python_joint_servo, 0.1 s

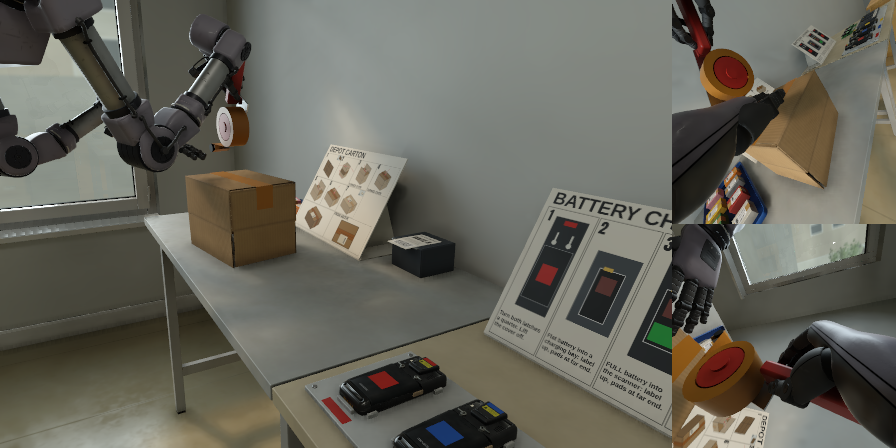R joints 25 -6 113 -152 82 109, 570 -47 433, 68 -2 -74, 29 93 24, 16, tips 19 28 124, 22 60 125, 5 58 124, -11 48 117, -26 35 97. L joints 5 -3 114 43 -91 -53, 457 106 213, 11 -25 -96, -40 87 -27, 29, tips 56 -104 74, 30 -143 97, 5 -153 102, -20 -145 97, -44 -123 85. Torso joints 604. Base. Camera -341 -1074 434, 77 58 -26, 60 -80 1
right.servo_j([0.436, -0.099, 1.964, -2.646, 1.434, 1.897])
right.gripper.move(0.016)
right.move_thumb(0.019, 0.028, 0.124)
right.move_index(0.022, 0.060, 0.125)
right.move_middle(0.005, 0.058, 0.124)
right.move_ring(-0.011, 0.048, 0.117)
right.move_little(-0.026, 0.035, 0.097)
left.servo_j([0.091, -0.060, 1.994, 0.755, -1.593, -0.928])
left.gripper.move(0.029)
left.move_thumb(0.056, -0.104, 0.074)
left.move_index(0.030, -0.143, 0.097)
left.move_middle(0.005, -0.153, 0.102)
left.move_ring(-0.020, -0.145, 0.097)
left.move_little(-0.044, -0.123, 0.085)
torso.move(0.604)
base.move(0.000, 0.000, 0.000)

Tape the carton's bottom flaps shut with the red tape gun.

right.servo_j([0.441, -0.102, 1.960, -2.648, 1.435, 1.898])
right.gripper.move(0.001)
right.move_thumb(0.019, 0.062, 0.110)
right.move_index(0.020, 0.043, 0.118)
right.move_middle(0.005, 0.052, 0.121)
right.move_ring(-0.011, 0.045, 0.115)
right.move_little(-0.025, 0.032, 0.095)
left.servo_j([0.091, -0.059, 1.992, 0.755, -1.592, -0.929])
left.move_little(-0.044, -0.124, 0.084)
